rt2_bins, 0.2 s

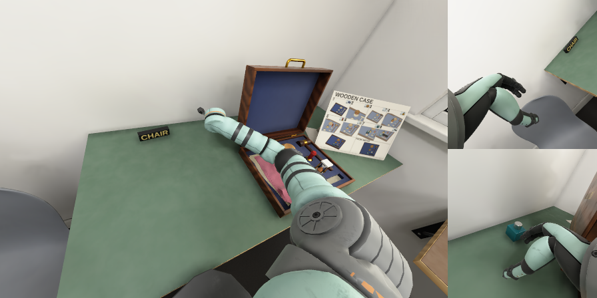R 614 -471 53, 46 -10 -88, 3 -99 12, 66, tips 13 0 105, 18 78 106, 3 79 106. L 483 283 261, 25 -9 -96, -91 33 -26, 49, tips 12 -8 105, 18 -70 105, 3 -70 105. Base. Head -41 35. Camera 190 -57 504, 46 -54 -71, -63 -76 16

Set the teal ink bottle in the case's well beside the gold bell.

0 143 95 144 141 127 84 45 128 128 128 128 128 128 128 128 128 128 128 128 128 128 128 102 128 128 128 128 128 128 128 128 128 128 128 128 128 128
